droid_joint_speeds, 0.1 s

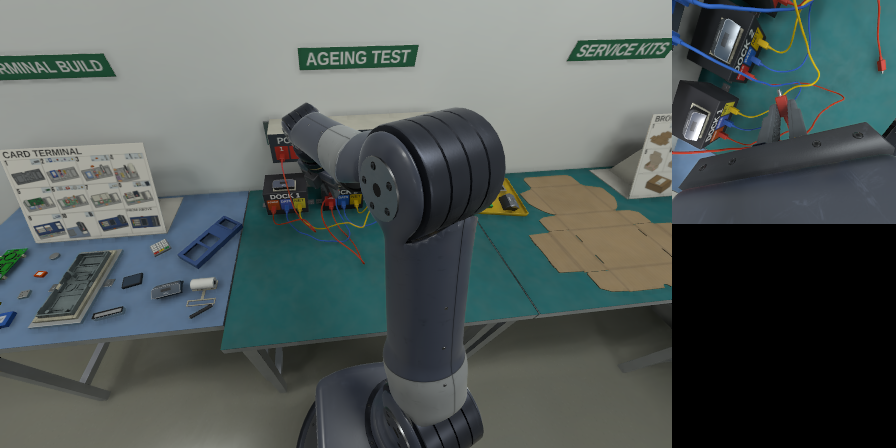R joints -20 28 74 -20 71 71, 550 100 211, 23 -26 -94, -72 -70 2, 13. Torso joints 429. Base. Head -6 47. Camera 20 146 654, 68 -7 -73, -10 -99 0

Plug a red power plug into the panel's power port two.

[-0.08, 0.24, -0.40, 0.20, -0.15, -1.05, 1.00, 0.000, 0.000, 0.000, 0.00, 0.00, 0.00]
